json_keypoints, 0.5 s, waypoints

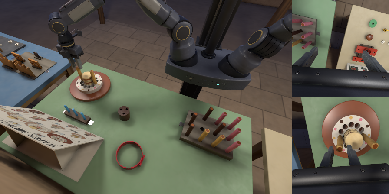R 324 -687 151, 0 0 -100, 5 100 0, 32. L 426 323 305, 0 0 -100, 0 100 0, 110. Base. Camera 813 -168 659, -61 -16 -78, -28 96 3
{"right": {"points": [324.7, -686.8, 270.7, 323.2, -712.7, 150.7, 325.7, -660.4, 150.8]}, "left": {"points": [426.0, 323.1, 425.4, 425.7, 388.2, 305.4, 425.7, 258.2, 305.3]}, "base": [0.0, 0.0, 0.000]}

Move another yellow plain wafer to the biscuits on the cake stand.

{"right": {"points": [342.3, -608.4, 320.7, 341.9, -634.2, 200.7, 344.0, -581.9, 200.8]}, "left": {"points": [425.8, 324.0, 425.1, 425.7, 389.0, 305.0, 425.7, 259.0, 305.1]}, "base": [0.1, 0.2, 0.000]}
